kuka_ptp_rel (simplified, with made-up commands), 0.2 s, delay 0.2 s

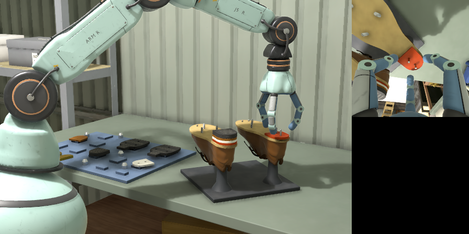R joints 40 37 70 6 66 65, 449 -391 957, 0 -1 -100, -31 -95 1, 61, tips 0 -38 146, 33 20 146, -33 19 147. Torso joints 232. Base. Camera -780 -982 1295, 78 59 -23, 60 -80 -1

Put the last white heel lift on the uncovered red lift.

PTP_REL {A1 -0.43, A2 -2.72, A3 0.35, A4 -0.15, A5 2.40, A6 -0.16}
GRIP(62.9)
